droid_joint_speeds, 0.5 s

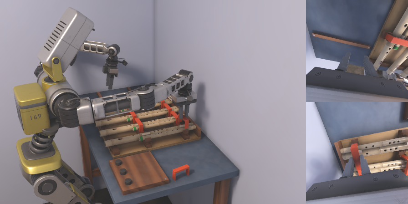R joints 94 13 -96 40 -83 90 120, 610 -156 126, 0 0 -100, -100 6 0, 19. L joints 114 61 -113 103 -74 94 34, 399 307 147, -17 2 -98, -10 -100 0, 40. Torso joints 360. Base. Camera -226 -1457 988, 41 79 -45, 89 -46 0

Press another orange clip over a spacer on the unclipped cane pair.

[-0.04, -0.02, -0.01, -0.02, -0.01, -0.04, 0.07, 0.91, 0.00, 0.00, 0.00, 0.00, 0.00, 0.00, 0.00, 0.64, 0.000, 0.000, 0.000, 0.000]
